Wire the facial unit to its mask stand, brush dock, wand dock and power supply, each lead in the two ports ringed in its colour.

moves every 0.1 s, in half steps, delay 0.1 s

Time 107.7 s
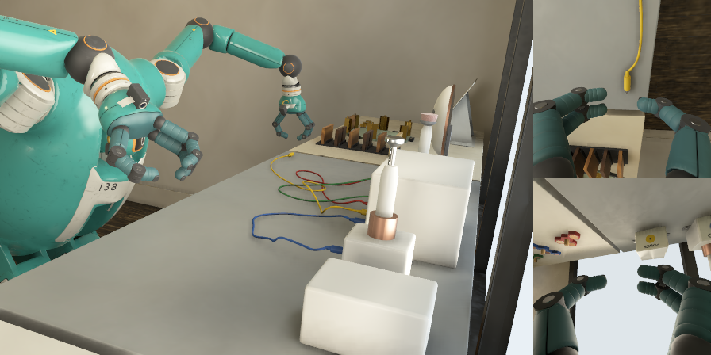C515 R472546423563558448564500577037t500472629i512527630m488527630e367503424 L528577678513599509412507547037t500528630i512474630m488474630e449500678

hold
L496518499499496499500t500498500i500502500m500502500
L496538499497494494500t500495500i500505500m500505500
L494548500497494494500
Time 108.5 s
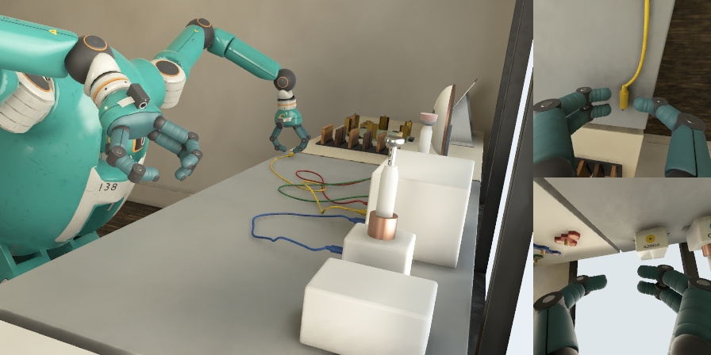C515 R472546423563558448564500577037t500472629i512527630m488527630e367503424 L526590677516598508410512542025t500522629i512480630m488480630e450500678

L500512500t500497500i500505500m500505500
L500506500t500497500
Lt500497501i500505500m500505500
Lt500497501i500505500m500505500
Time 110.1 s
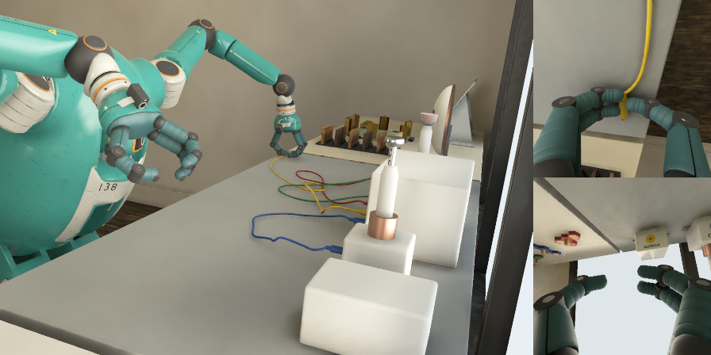C515 R472546423563558448564500577037t500472629i512527630m488527630e367503424 L526592677516598507410512542003t500513628i512494629m488492630e450500678

L500496500i500520487
L501490499
L498474490
L494456477t500479485i500517489m500520488
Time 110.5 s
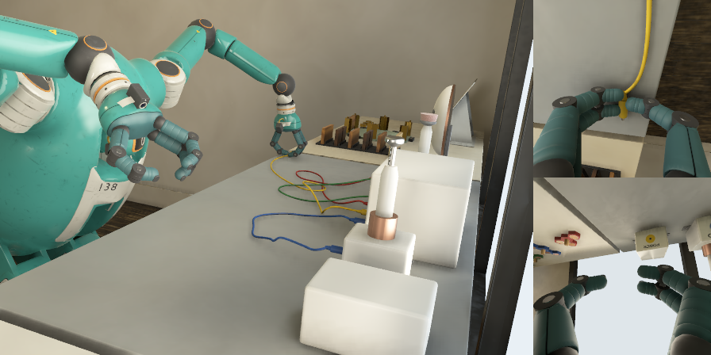C515 R472546424563558448564500577037t500472629i512527630m488527630e367503424 L526590677516598507410512542003t500513629i512494630m488492631e449500678

L485444441500506500500t500481487i500516490m500518489e473492502
L478442405500514500500e473492502
L472450386500522500500e482492499
L469460380501526501500t500478484i500518488m500520487e496496499
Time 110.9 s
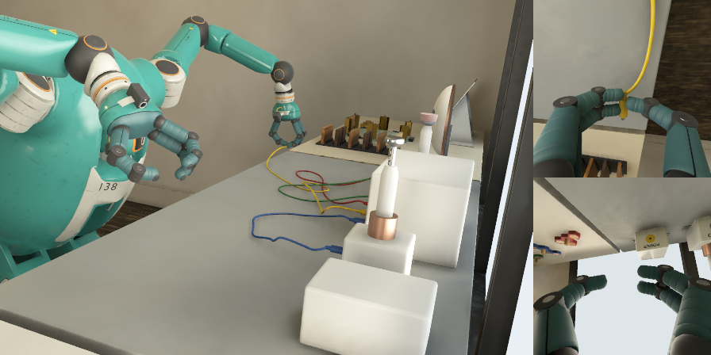C515 R472546423563557448564500577037t500472629i512527630m488527630e367503424 L523578662517598507413512548003t500513630i512494631m488492632e444498677

L470470376500528503500t500476481i500519486m500522485e513502498
L472476374499530501500t500474479i500521484m500523483e528508500
L472480374499530501500e542514500
L472482372499532501500
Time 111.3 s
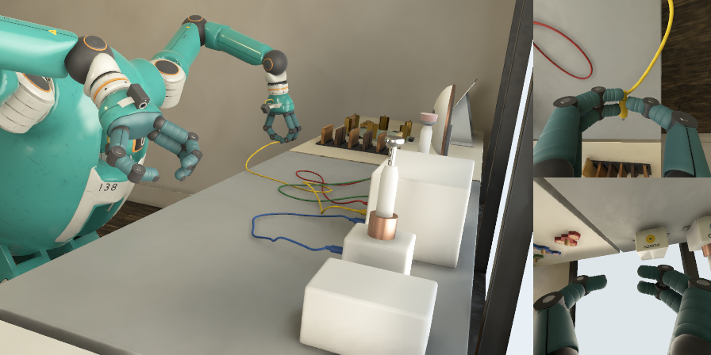C515 R472546423563557448564500577037t500472629i512527630m488527630e367503424 L517572635518598503426511566003t500513630i512494631m488492632e450499677

L472486372500532503500t500476481i500520486m500522485
L472486372500532503500t500475479i500522484m500524483
L472488372499532501500
L473490373499534501500t500476481i500520486m500522485
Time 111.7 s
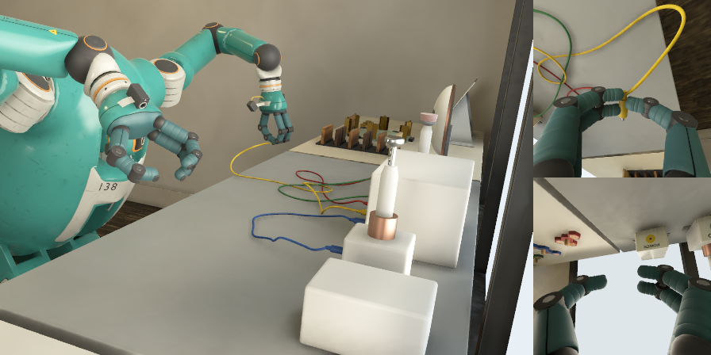C515 R472546423563558448564500577037t500472629i512527630m488527630e367503424 L510569607517599500443510582002t500513630i512494631m488492632e470505673

L473492373500534500500
L473494370500532500500t500479484i500518488m500520487e629544405
L473496370500532503500t500480485i500517489m500519488e619538384
L475496372501534501500e603532369
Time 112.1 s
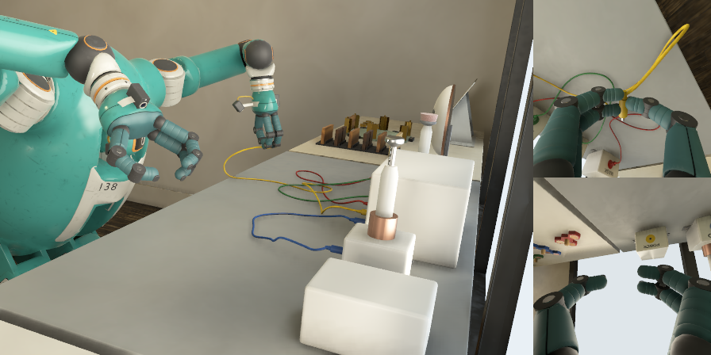C515 R472546424563558448564500577037t500472629i512527630m488527630e367503424 L505567580517599496465509593003t500513630i512494631m488492632e498515653

L475498372500534500500
L475498369500534500500
L476498370500532500500
L476500370500532500500
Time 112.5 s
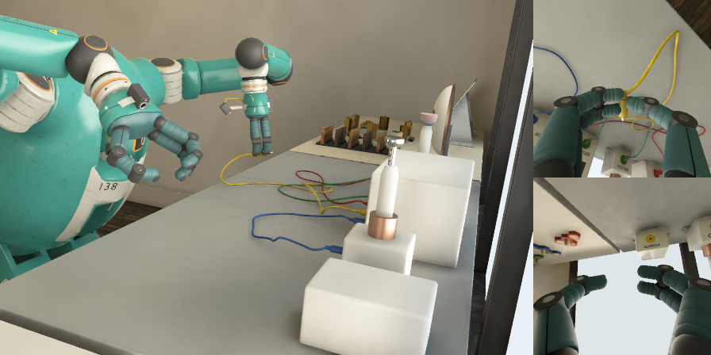C515 R472546424563558448564500577037t500472629i512527630m488527630e367503424 L500566552515599494490508599003t500513631i512494632m488492632e513521622

L478502372500534500500e517508371
L482504370500534500500t500478484i500518488m500520487e503500374
L485504370500532500500t500476481i500520486m500521485
L485506370499530501500t500474479i500521484m500523483
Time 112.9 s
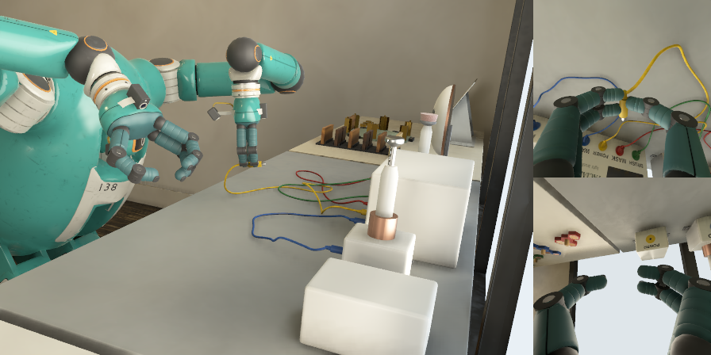C515 R472546423563557448564500577037t500472629i512527630m488527630e367503424 L496567523513599491514507599003t500513631i512494632m488492632e515521594

L490510370499528501500t500473477i500522483m500524482
L496512373499526499500
L506516385499520499500
L515518402499514499500
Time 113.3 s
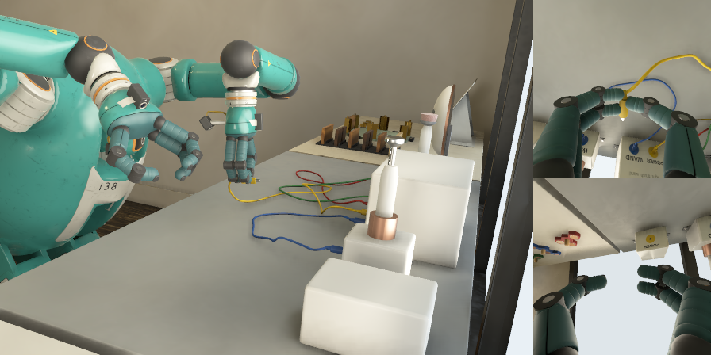C515 R472546423563558448564500577037t500472629i512527630m488527630e367503424 L494569496510599490534506594003t500513631i512494632m488492632e508523570

L521516436
L521514467
L515508487497500500500t500475479i500522484m500523483
Lt500477482i500519487m500521486
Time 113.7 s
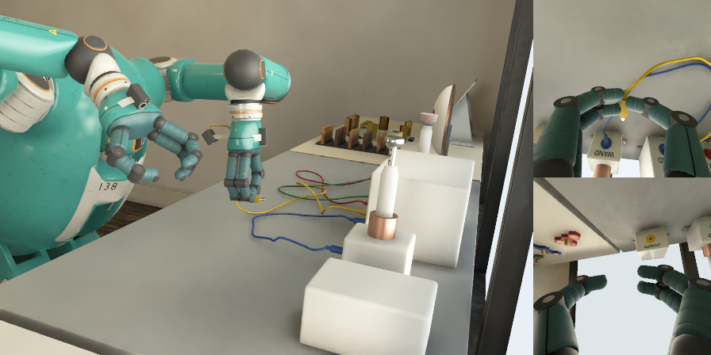C515 R472546423563558448564500577037t500472629i512527630m488527630e367503424 L498572483510599489538506592003t500513631i512494632m488492632e504525563

Lt500479484i500517488m500519487
hold
hold
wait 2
B501499500
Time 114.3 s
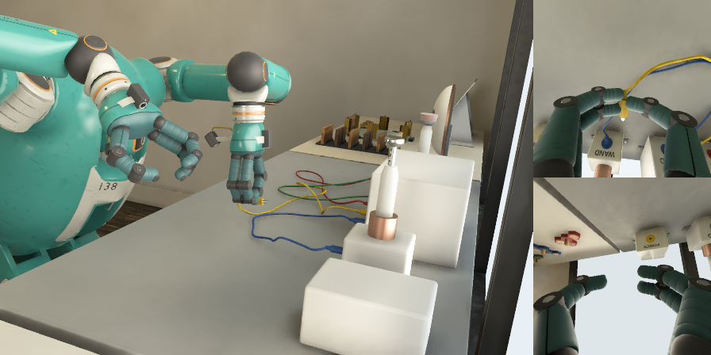C515 R472546423563558448564500577037t500472629i512527630m488527630e367503424 L498572483510599488538507592003t500513631i512494632m488492632e504525563

B502495500
B503489500
B504484500
B506480500
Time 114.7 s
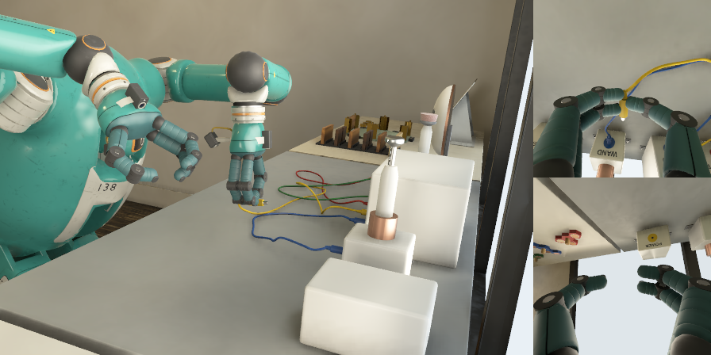C515 R471546419563557448564500577037t500472629i512527630m488527630e367503420 L498572479510599488538507592003t500513631i512494632m488492632e504525559

B507476499
B508472499
B509468500
B510466500
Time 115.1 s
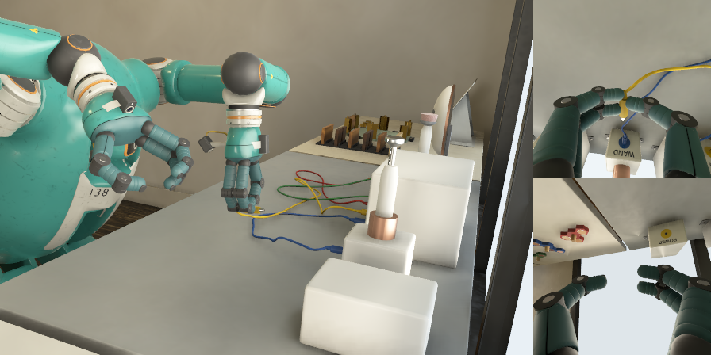C515 R470546407563557448564500577037t500472629i512527630m488527630e365503408 L496572467510599488538507592003t500513631i512494632m488492632e503525546

B511464499
B511463499
B511463500
B511464500
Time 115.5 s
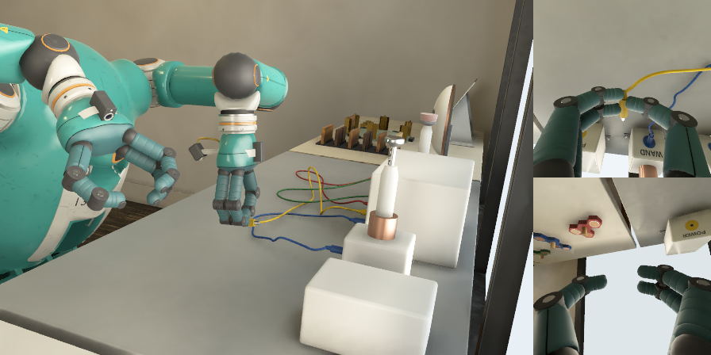C515 R468546390563558448564500577037t500472629i512527630m488527630e363503391 L494572450510599488538507592003t500513631i512494632m488492632e501525530

B511465499
B510467499
B509470500
B508473500
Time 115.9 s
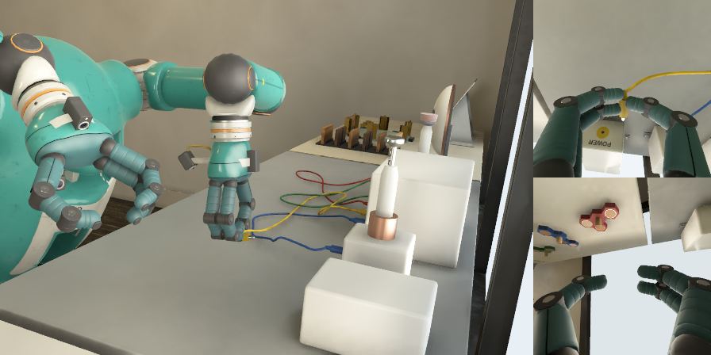C515 R466546375563558448564500577037t500472629i512527630m488527630e361503376 L493572435510599488538507592003t500513631i512494632m488492632e499525515

B507477500
B505482500
B504486500
B503491499
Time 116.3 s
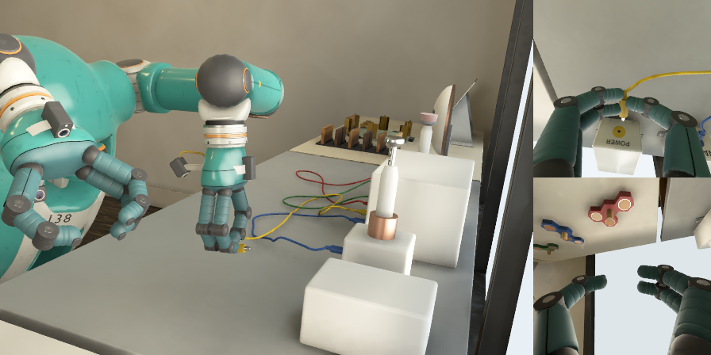C515 R465546366563558448564500577037t500472629i512527630m488527630e360503367 L492572426510599488538507592003t500513631i512494632m488492632e498525506

hold
hold
hold
hold
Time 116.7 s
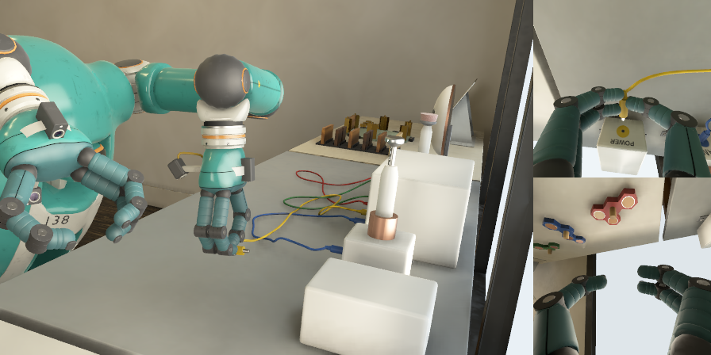C515 R465546366563557447564500577037t500472629i512527630m488527630e360503367 L492572425510599488538507592003t500513631i512494632m488492632e498525505

hold
hold
L520506494
L539516485
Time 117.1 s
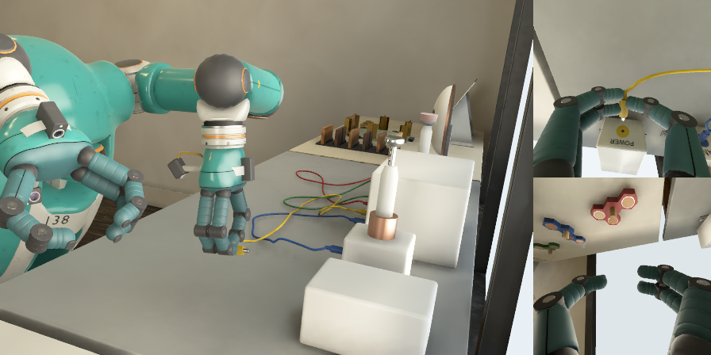C515 R465546365563557448564500577037t500472629i512527630m488527630e360503367 L493573424510599488538507592003t500513631i512494632m488492632e498525504

L559536477
L569550475
L555546481
L534532488t500477482i500519486m500521485
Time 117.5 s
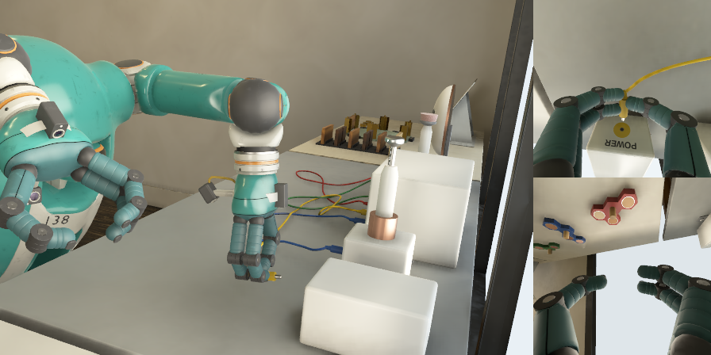C515 R465546365563558448564500577037t500472629i512527630m488527630e360503367 L506581420510599489538507592003t500513631i512494632m488492632e496530501

L514516494
Lt500479484i500517488m500519487
hold
hold
hold
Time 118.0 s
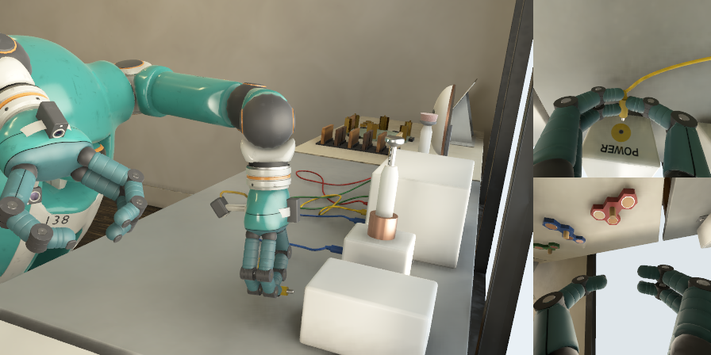C515 R465546365563558448564500577037t500472629i512527630m488527630e360503367 L508583419510599488538507592003t500513631i512494632m488492632e496531500

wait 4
L513498496503504506500
L524498490506508511500
L527500487504506510500
L527502487
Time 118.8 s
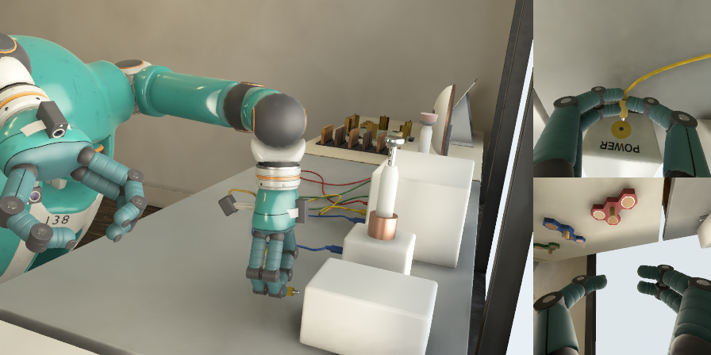C515 R465546365563558447564500577037t500472629i512527630m488527630e360503367 L511583418504599490541507591003t500513631i512494632m488492632e492530495

L525500488
L520498491
L511500494
Lt500477482i500519486m500521486
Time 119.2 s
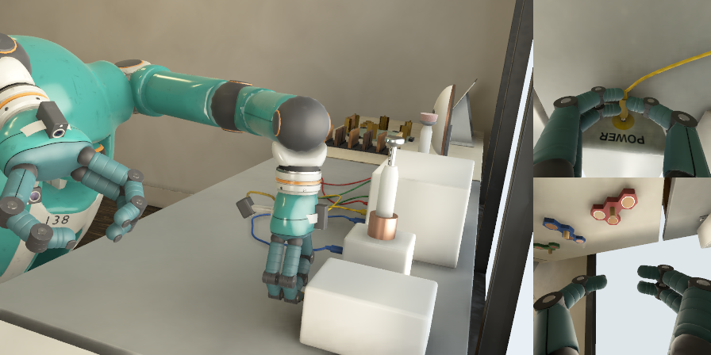C515 R465546365563557447564500577037t500472629i512527630m488527630e360503367 L515583416503600491541507591003t500513631i512494632m488492632e488530491

Lt500475480i500521485m500523484
Lt500473477i500523483m500524482
hold
L511502497
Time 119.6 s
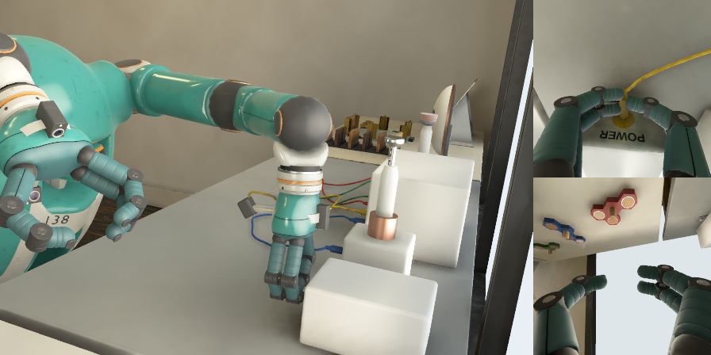C515 R465546365563557448564500577037t500472629i512527630m488527630e360503367 L515583416504600491541507591003t500513631i512494632m488492632e488530491

L516502496
L521500493
L524500493
hold
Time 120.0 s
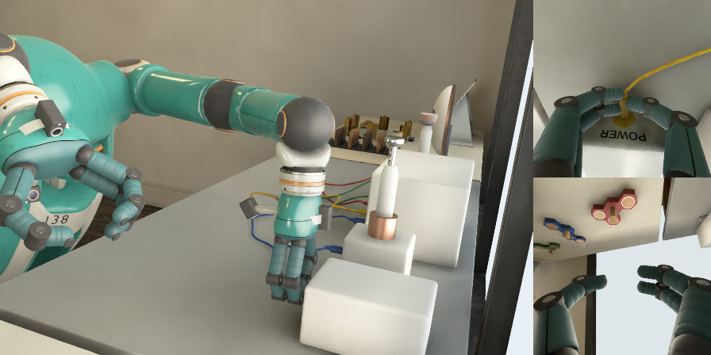C515 R464546366563557447564500577037t500472629i512527630m488527630e360503367 L516583415503600491542507591002t500513631i512494632m488493632e485529488

hold
hold
L523502494
L527502493
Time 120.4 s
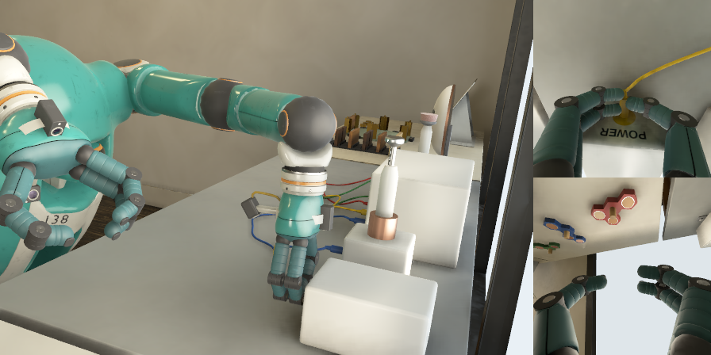C515 R464546366563557447564500577037t500472629i512527630m488527630e360503367 L516583415503600491541507591002t500513631i512494632m488493632e485529488

L530502493
L530502493
L504506496501500501500
L503506497
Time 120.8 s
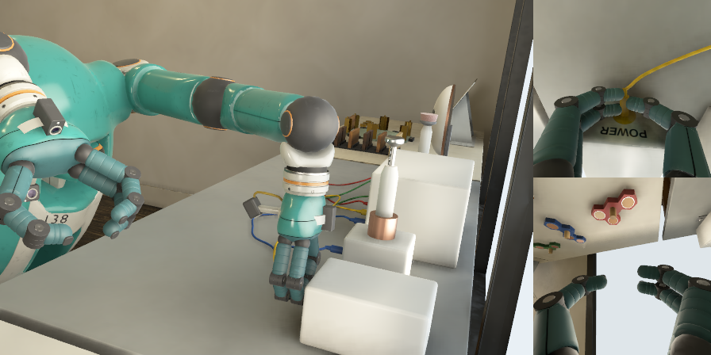C515 R464546366563557447564500577037t500472629i512527630m488527630e360503367 L517583415502600492541507591003t500513631i512494632m488493632e483529486

hold
hold
hold
hold
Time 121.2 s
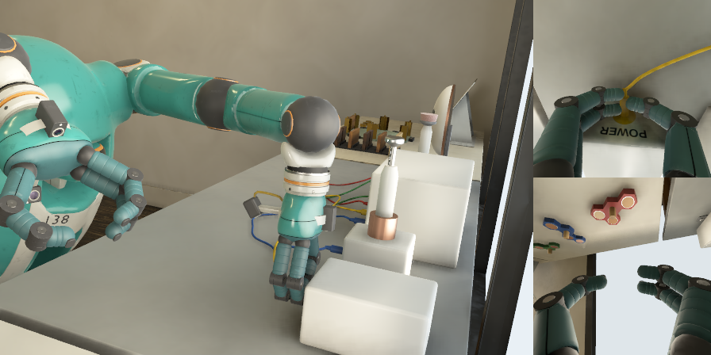C515 R465546366563557447564500577037t500472629i512527630m488527630e360503367 L517583415502600492541506591002t500513631i512494632m488493632e483529486

L507506496
hold
L501506496
L496506499
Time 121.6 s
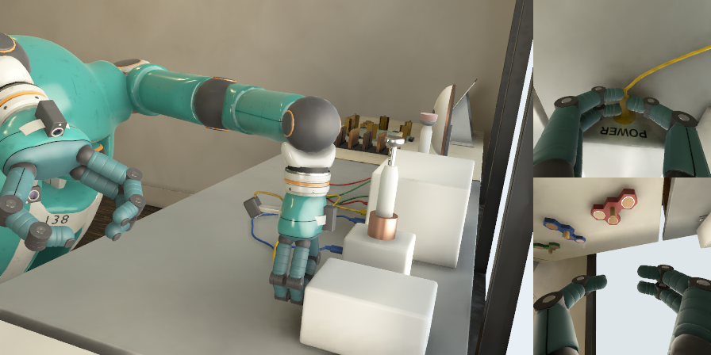C515 R465546366563557447564500577037t500472629i512527630m488527630e360503367 L517583415502600492541506591002t500513631i512494632m488493632e483529486

L494506500
L494506500
hold
hold
L500506497
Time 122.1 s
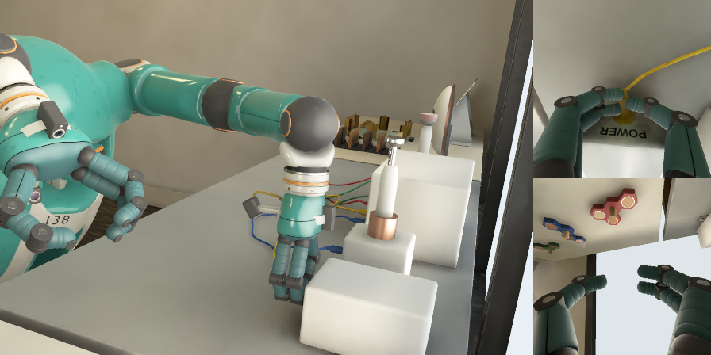C515 R465546365563558448564500577037t500472629i512527630m488527630e360503367 L516583415502600492541507591002t500513631i512494632m488493632e485529488

L506506494
L507506493
hold
L504506496
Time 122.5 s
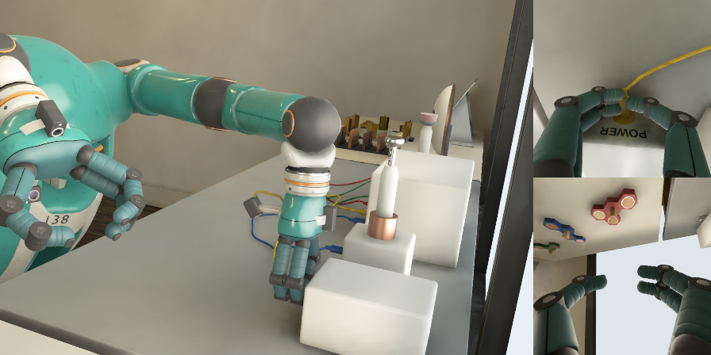C515 R464546366563557447564500577037t500472629i512527630m488527630e360503367 L517583415501600493541506591002t500513631i512494632m488493632e482528485

L500506497
L500506497499500499500
L500506497
hold
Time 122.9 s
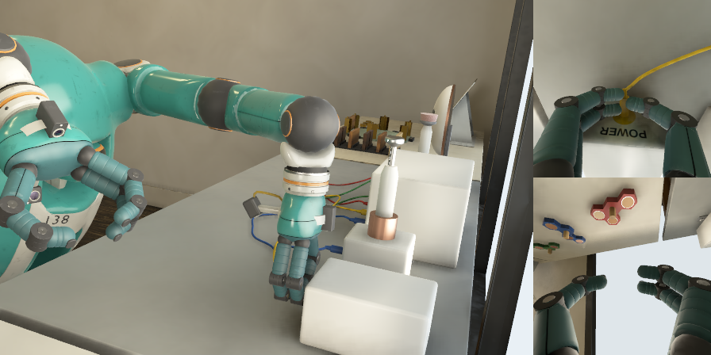C515 R465546365563557448564500577037t500472629i512527630m488527630e360503367 L516583415502600492541507591002t500513631i512494632m488493632e484529487

L500506497
hold
hold
L501502499500500500500
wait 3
L500500500
hold
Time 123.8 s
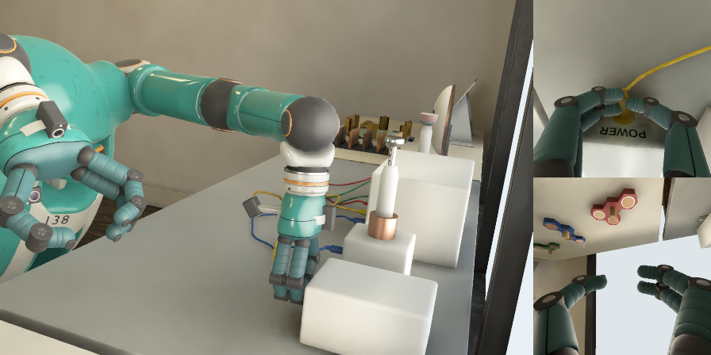C515 R465546365563557448564500577037t500472629i512527630m488527630e360503367 L516583415502600492541507591002t500513631i512494632m488493632e485529488

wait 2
Li500523482m500524482
L500502500t500476483i500518488m500520488
L499506499t500495502i500498504m500499504
Lt500520512i500476510m500477510
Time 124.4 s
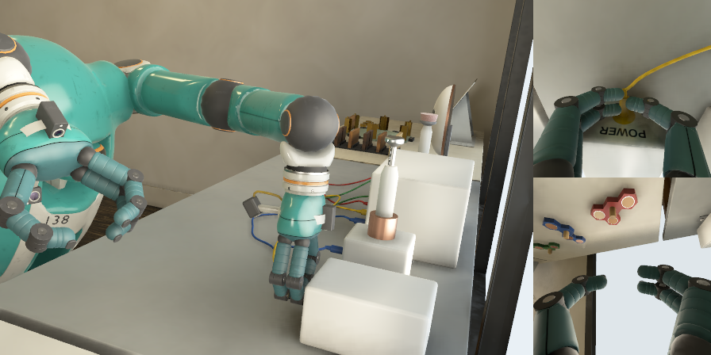C515 R465546365563557447564500577037t500472629i512527630m488527630e360503367 L516582415502600492541507591003t500513632i512494633m488492633e485529488

Lt500530512i500466511m500468511
Lt500535509i500462509m500463509
Lt500519503i500478504m500479504
Lt500506500i500491501m500491501
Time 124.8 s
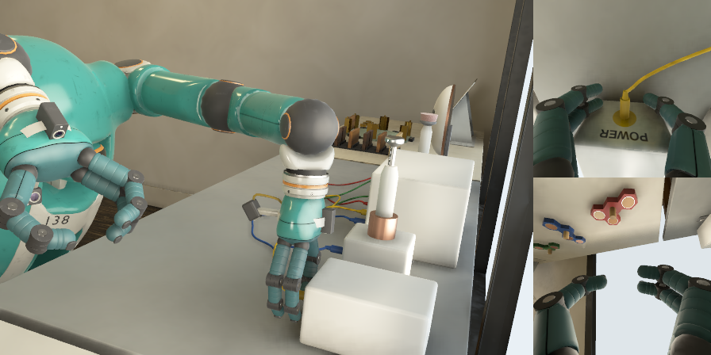C515 R465546365563558448564500577037t500472629i512527630m488527630e360503367 L516583415502600492541507591070t500545644i512458645m488457645e485529488

Lt500499500m500499500
hold
Lm500501500
hold
L500496500
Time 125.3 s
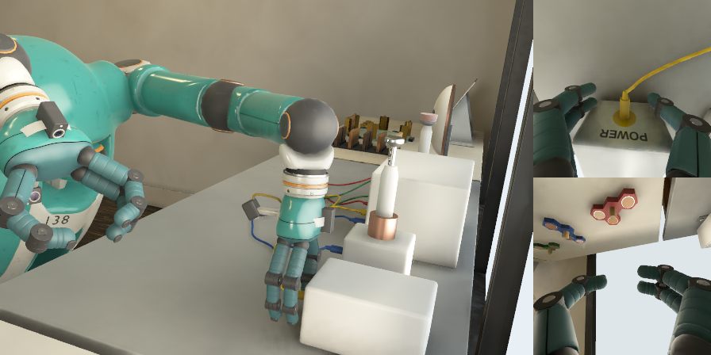C515 R465546365563558448564500577037t500472629i512527630m488527630e360503367 L516583415502600492541507591070t500544644i512457645m488456645e485529488

L496488504
L493474510
L492460526499500499500
L493450544497498494500
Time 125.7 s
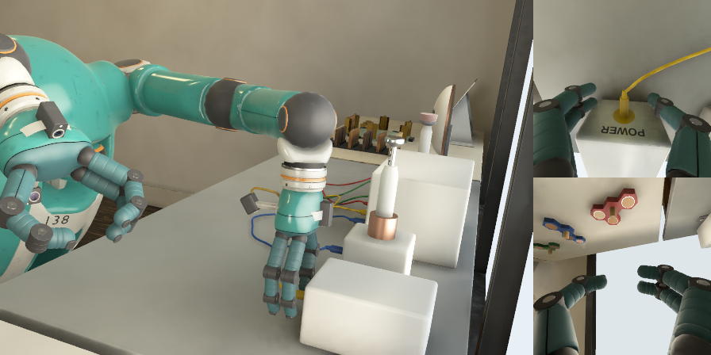C515 R465546365563558448564500577037t500472629i512527630m488527630e360503367 L515579416502600492541507591070t500544644i512457645m488457645e490528493

L495448559497496492500
L496448567494494486500e556474589
L498452574493492479500e550458597
L497456583493488473500e541456596
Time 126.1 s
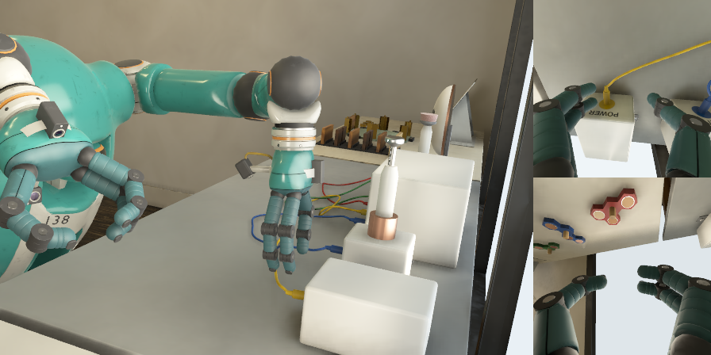C515 R465546365563558448564500577037t500472629i512527630m488527630e360503367 L515568429512599488538506592070t500544644i512457645m488457645e502522512

L498456593493486468500
L501454599490484462500
L502458603490482456500
L504460602491482455500
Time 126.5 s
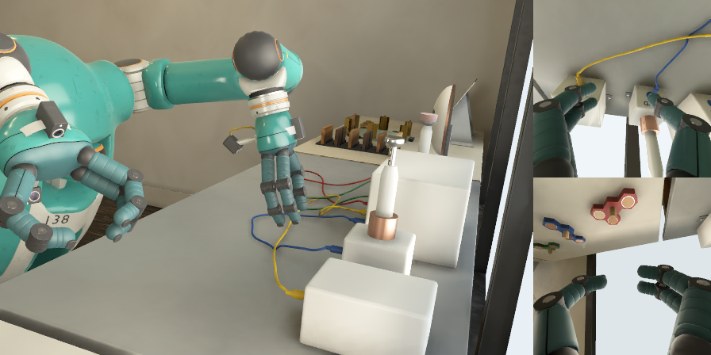C515 R465546365563558448564500577037t500472629i512527630m488527630e360503367 L515559450539591484529504596070t500544644i512457645m488457645e508515534

L504464602494482452500
L504466596494482452500e494462561
L505470586495484456500e486448551
L505478569498486465500e485452533
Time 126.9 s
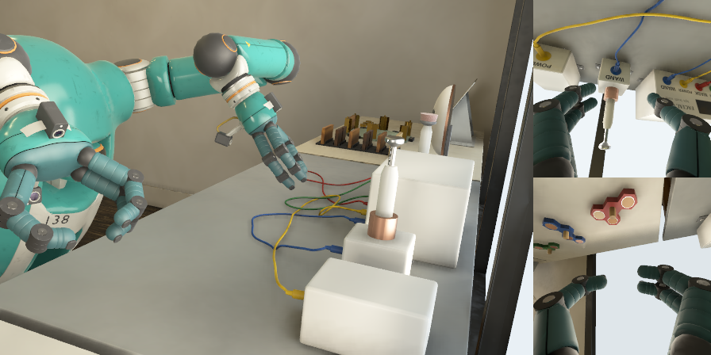C515 R465546365563558448564500577037t500472629i512527630m488527630e360503367 L517550472570570486517502599070t500544644i512457645m488457645e507507549

L505486547500490475500e489468517
L502494527500494486500e493482507
Le496490501
hold
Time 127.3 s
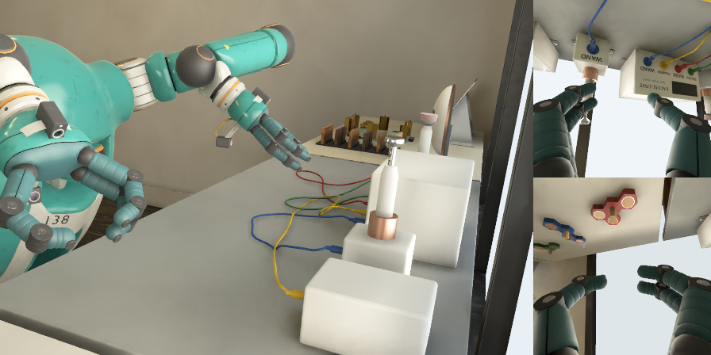C515 R465546365563557448564500577037t500472629i512527630m488527630e360503367 L518547481582557490511501599070t500544644i512457645m488457645e505502552

L500500500
hold
hold
hold
